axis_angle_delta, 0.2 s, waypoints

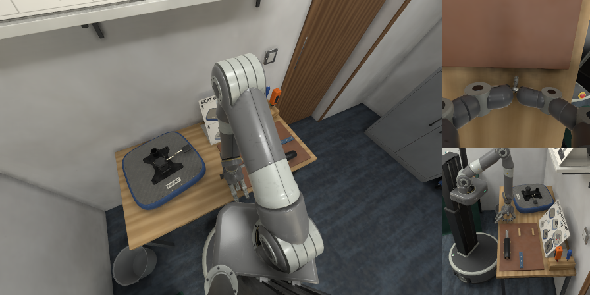R 361 127 26, 0 -9 -100, -87 -50 5, 3, tips 0 -16 158, 30 110 169, 0 11 160, -30 106 171. Base. Head 5 57. Camera 10 162 932, 54 5 -84, 9 -100 0

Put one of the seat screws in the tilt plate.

position: 0.5 0.1 -0.4; rotation: 0.90 0.35 0.27 3.8; gripper: 0.0; thumb: 0.0 0.3 -0.2; index: 0.0 0.2 -0.2; middle: 0.0 -0.4 -0.2; ring: 0.0 -0.3 0.2
base: 0.0 0.0 0.0
